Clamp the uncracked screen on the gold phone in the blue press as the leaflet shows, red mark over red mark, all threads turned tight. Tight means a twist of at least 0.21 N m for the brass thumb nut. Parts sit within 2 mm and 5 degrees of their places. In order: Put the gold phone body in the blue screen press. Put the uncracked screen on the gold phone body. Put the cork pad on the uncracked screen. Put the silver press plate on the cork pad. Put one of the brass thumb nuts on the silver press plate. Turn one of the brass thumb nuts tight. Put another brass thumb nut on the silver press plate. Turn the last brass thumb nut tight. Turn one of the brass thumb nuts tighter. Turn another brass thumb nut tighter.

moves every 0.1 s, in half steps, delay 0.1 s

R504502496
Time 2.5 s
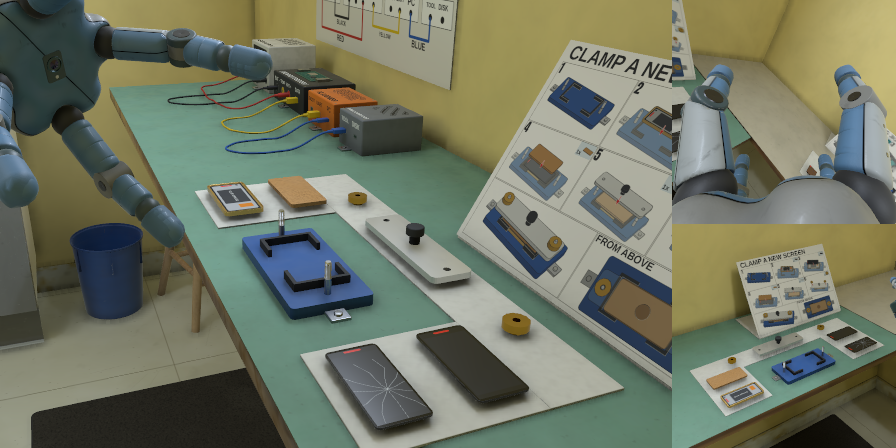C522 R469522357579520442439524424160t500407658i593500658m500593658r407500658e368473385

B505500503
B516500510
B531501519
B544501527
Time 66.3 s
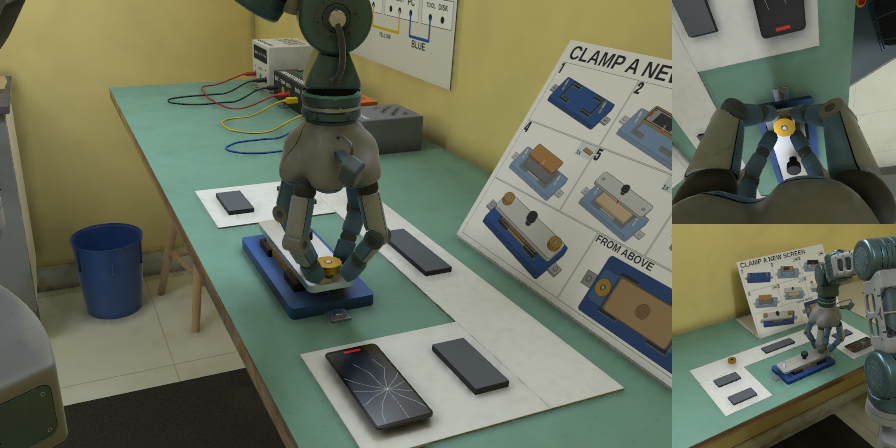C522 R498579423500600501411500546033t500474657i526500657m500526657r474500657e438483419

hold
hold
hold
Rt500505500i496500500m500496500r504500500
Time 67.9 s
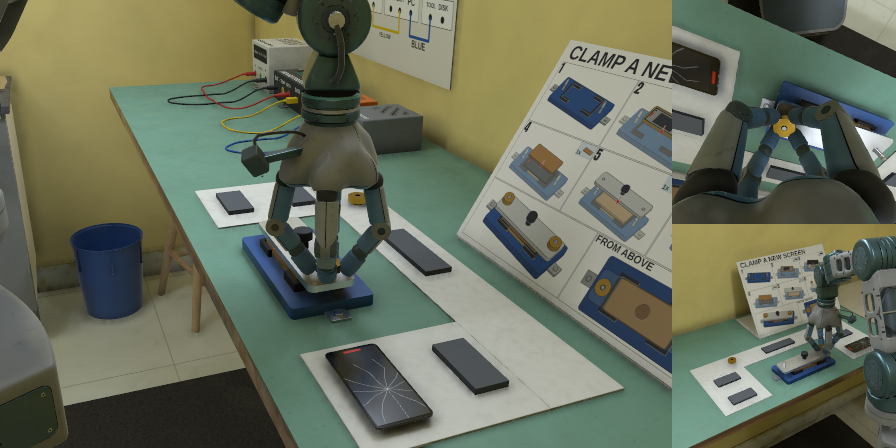C522 R498580423500600500516500599023t500480656i521500656m500521657r479500657e438483420

R504502502500624500500
R504502502500624500500
R504502502500624500500
R504502502502624501500
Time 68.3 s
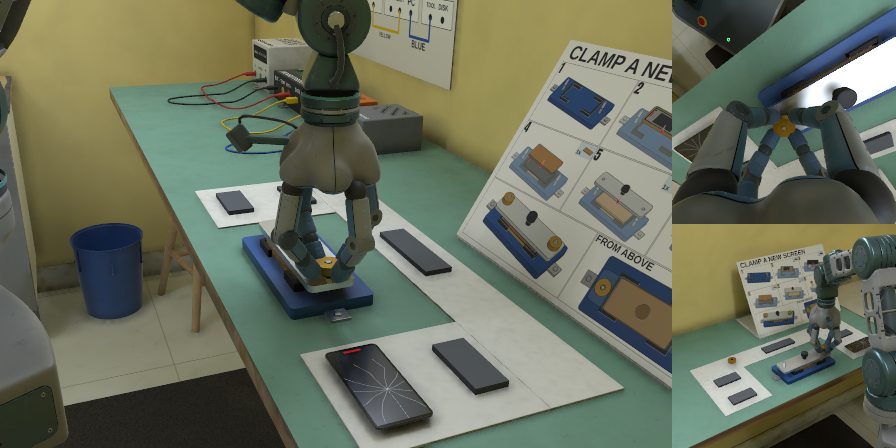C522 R498580423500600500587500549023t500479656i521500656m500521657r479500657e438482420

R504502500502624501500
R504502500500624500500e470490488
R504502502500624500500
R504502502500624500500
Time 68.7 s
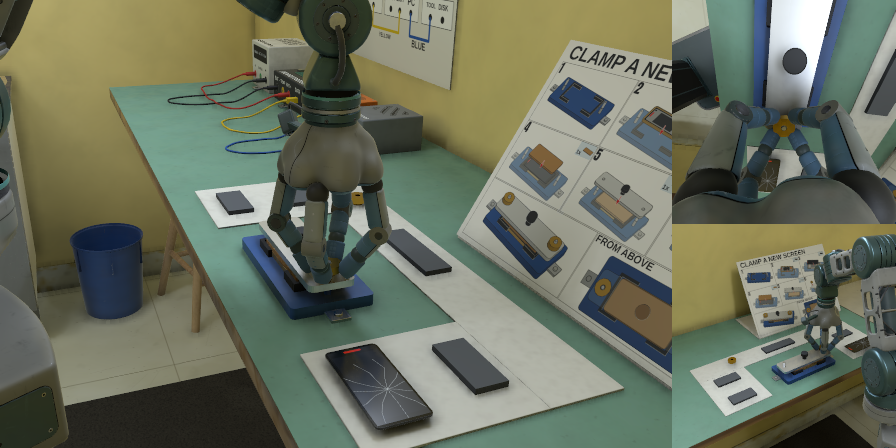C522 R498580423500600500593500463023t500479656i521500656m500521657r479500657e439482420

R504502500500624500500
R504502500500624500500
R504502502500624500500
R504502502500624500500
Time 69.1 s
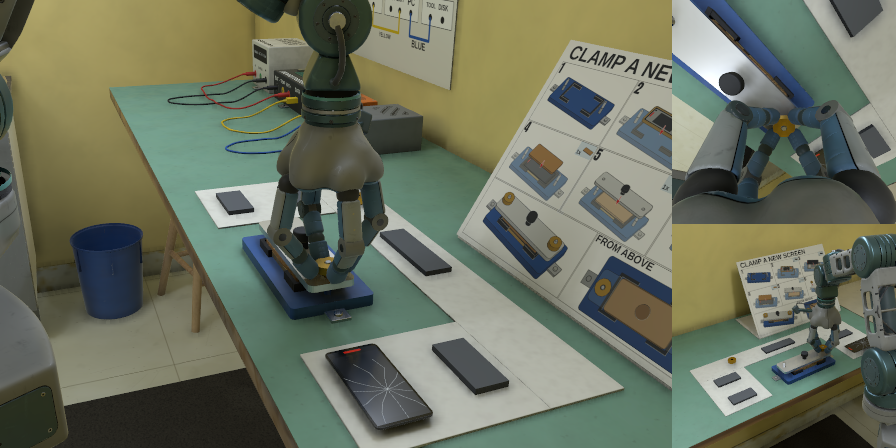C522 R498580423500600500530500404023t500479656i521500656m500521657r479500657e439481420

R504502500501624498500
R504502500500624500500e473492487
R504502502500624500500
R504502502500624500500
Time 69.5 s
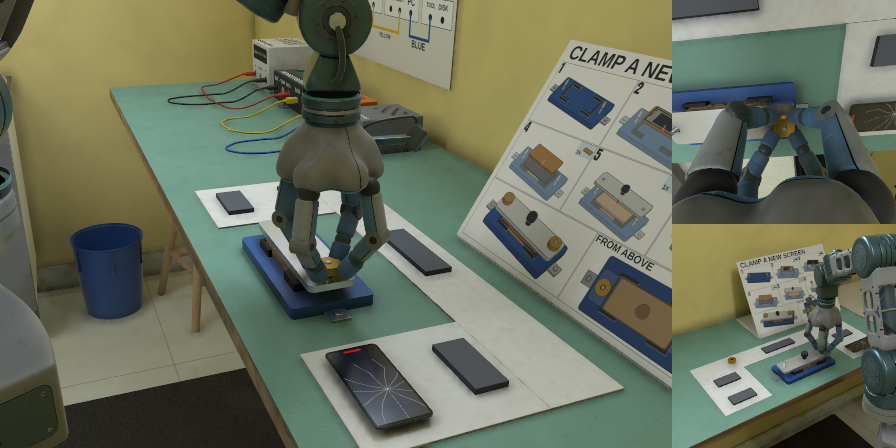C522 R498580423500600500444500417023t500479656i521500656m500521657r479500657e439481420

R504502502500616500500
R502502501500574500500
R504502502500528500500
hold
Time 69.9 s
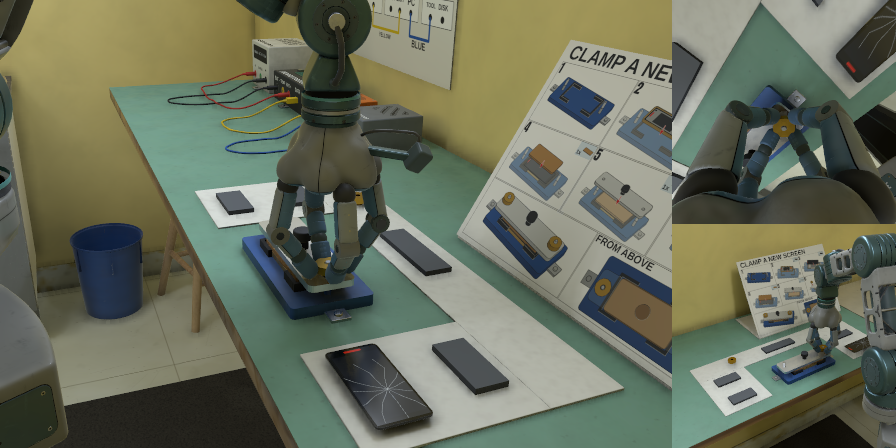C522 R498580423500600500405500469023t500479656i521500656m500521657r479500657e439481420

hold
Rt500506498i491500496m500490496r510500495
R504502502500498500500t500502500i497500499m500497499r503500499
Rt500499500i501500500m500501500r499500500
R504502502500490500500t500497500i503500500m500503500r497500500
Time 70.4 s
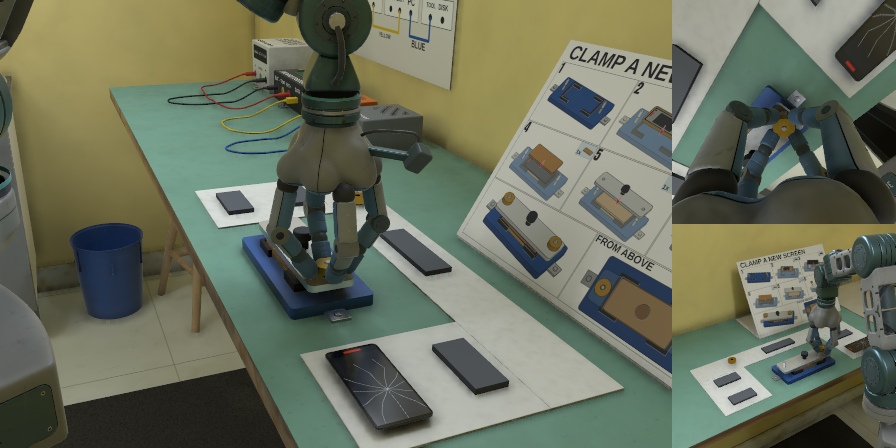C522 R498580423500600500405500469024t500479657i521500656m500522657r478500657e439481420

R502502501500448500500
R502502501500404500500
R504502502500382500500e470494488
R504504502500376500500
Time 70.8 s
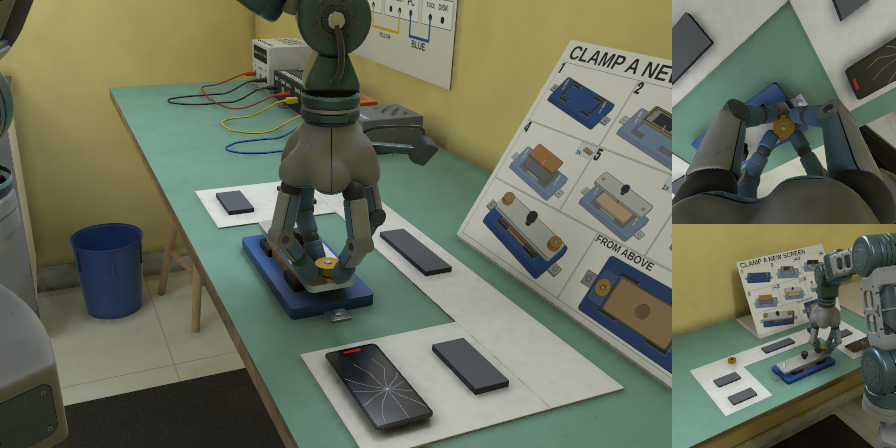C522 R498580423501600500422501438029t500476657i524500657m500524657r475500657e439481420

R502504501498376499500t500499500i501500500r499500500
R502504501498376499500t500498500m500501500
R504504502499376502500i502500500r499500500
R504502502499376502500i501500500m500501500
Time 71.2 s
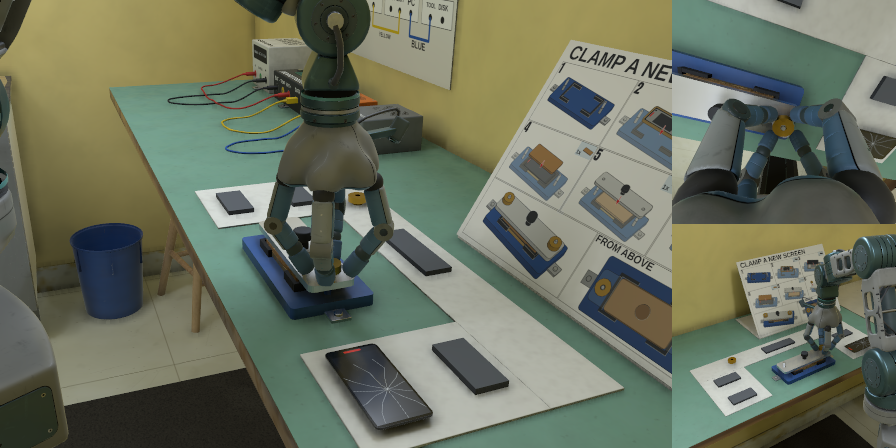C522 R498580423501600500499500400031t500475657i525500657m500525657r475500657e438482420

R504502502500376500500i501500500
R501502503500376500500i501500501
R504502502500376500500e470492488
R504504502498376499500
